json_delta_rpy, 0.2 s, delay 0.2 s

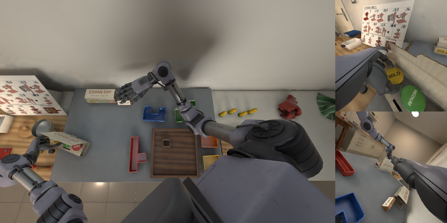R 510 -77 1007, 9 43 -90, 19 88 44, 30, tips 55 104 74, 30 143 97, 5 154 102, -20 145 97, -44 122 86. L 667 439 896, 9 -50 -86, -99 -17 0, 31, tips 14 -14 124, 23 -75 125, 5 -45 63, -12 -43 55, -28 -40 51. Base. Camera 199 -34 1585, 24 -20 -95, -65 -76 0

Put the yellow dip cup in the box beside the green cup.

{"left": {"grip": 0.16}}
